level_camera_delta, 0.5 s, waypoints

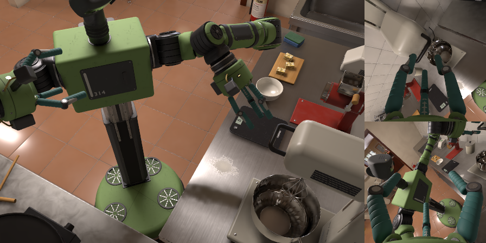R -236 469 471, 67 29 68, 70 4 -71, 102. L 190 611 480, 57 60 -56, -80 26 -54, 45. Camera 2020, 0 79 61, 100 0 0

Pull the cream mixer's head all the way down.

R500500500 L541542464500500500498
